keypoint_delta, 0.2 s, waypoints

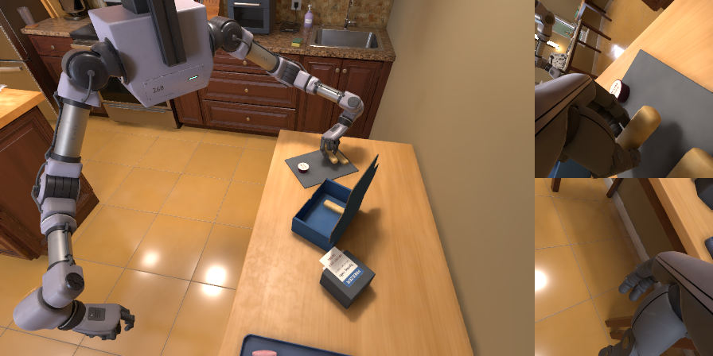R -442 846 243, -15 97 -16, 91 20 35, 70, tips 15 4 124, 24 89 125, 5 89 125, -11 40 66, -27 38 59. L 284 799 954, 7 93 -37, 96 5 29, 22, tips 15 -27 124, 22 -64 125, 5 -63 125, -12 -41 58, -27 -38 53. Base. Camera 858, 0 71 71, 100 0 0

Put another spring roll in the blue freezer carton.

R500500500t500499500i500500500m500500500r500500500l500500499 L494455485492499499521500502t501492497i500505499m500504499r500500500l500500498 B500500500
